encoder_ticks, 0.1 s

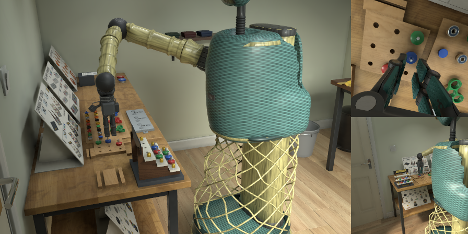R joints 115 41 58 116 -79 -68 -101, 655 -134 67, 1 0 -100, -18 -98 -1, 22. Torso joints 542. Base. Camera 1031 1366 711, -40 -84 -36, -90 44 -3
3357,2513,2705,3372,1146,1272,893,22,542,0,0,2048

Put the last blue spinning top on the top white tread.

3356,2512,2703,3372,1143,1274,895,22,542,0,0,2048
